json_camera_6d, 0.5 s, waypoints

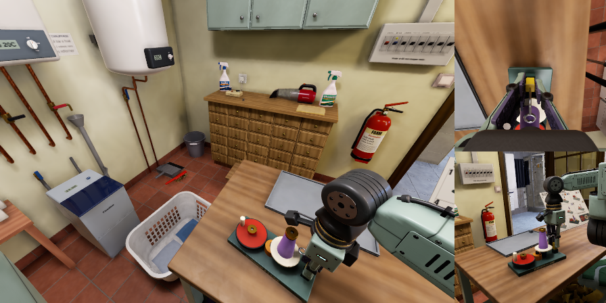R 195 270 401, 0 82 57, -62 45 -64, 17. Base. Camera 1354, 0 -82 -57
{"arm": {"position": [0.195, 0.270, 0.401], "rotation": [0.784, 0.351, -0.512, -0.621, 0.447, -0.644], "gripper": 0.017}, "base": [0.000, 0.000, 0.000]}

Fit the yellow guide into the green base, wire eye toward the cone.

{"arm": {"position": [0.195, 0.270, 0.401], "rotation": [0.784, 0.350, -0.513, -0.621, 0.444, -0.646], "gripper": 0.033}, "base": [0.000, 0.000, 0.000]}
